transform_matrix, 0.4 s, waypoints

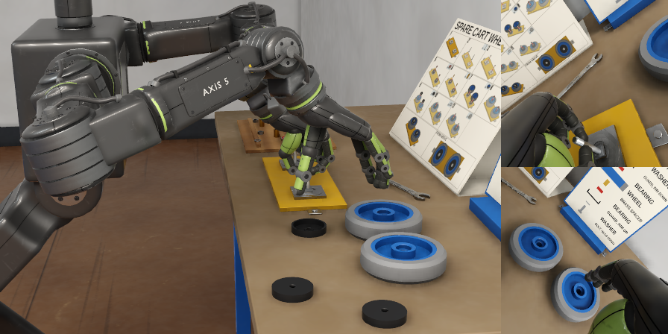R 418 -376 128, 0 -1 -100, 97 25 0, 96, tips 15 -12 123, 21 106 124, 4 106 125, -13 107 122, -28 104 102. L 427 -64 32, 4 4 -100, -98 -20 -4, 0, tips 18 -36 106, 19 -54 108, 7 -45 62, -10 -43 56, -22 -42 51. Base. Camera 200 -1458 508, 8 95 -31, 100 -9 -2
right matrix: -0.254 0.967 -0.002 0.418 0.967 0.254 -0.009 -0.376 -0.008 -0.005 -1.000 0.128; gripper: 0.096; thumb: 0.015 -0.012 0.123; index: 0.021 0.106 0.124; middle: 0.004 0.106 0.125; ring: -0.013 0.107 0.122; little: -0.028 0.104 0.102
left matrix: 0.202 -0.979 0.036 0.427 -0.979 -0.200 0.038 -0.064 -0.030 -0.043 -0.999 0.032; gripper: 0.000; thumb: 0.018 -0.036 0.106; index: 0.019 -0.054 0.108; middle: 0.007 -0.045 0.062; ring: -0.010 -0.043 0.056; little: -0.022 -0.042 0.051
base: 0.000 0.000 0.000

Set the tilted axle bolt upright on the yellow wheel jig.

right matrix: -0.254 0.967 -0.003 0.418 0.967 0.254 -0.008 -0.376 -0.007 -0.005 -1.000 0.128
left matrix: 0.201 -0.979 0.038 0.428 -0.979 -0.200 0.037 -0.065 -0.028 -0.045 -0.999 0.027; thumb: 0.019 -0.041 0.104; index: 0.020 -0.048 0.104; ring: -0.010 -0.042 0.056; little: -0.021 -0.041 0.052
